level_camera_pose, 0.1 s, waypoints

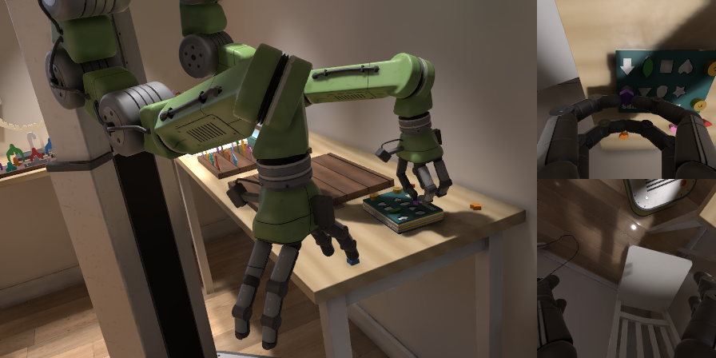R -10 334 503, 0 100 0, 59 0 81, 126, tips 19 -94 133, 18 94 134, -18 95 134, -18 -94 134. L 259 418 916, 9 100 2, -28 0 96, 12, tips 18 13 131, 18 -15 131, -18 -6 130, -18 5 130. Base. Camera 454, -5 34 94, 99 16 0
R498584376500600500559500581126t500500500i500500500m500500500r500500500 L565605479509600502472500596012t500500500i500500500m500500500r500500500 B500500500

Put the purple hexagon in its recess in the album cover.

R497584376m500499500 L565605480509600503469500595000t500492495i500514492m500512493r500488493
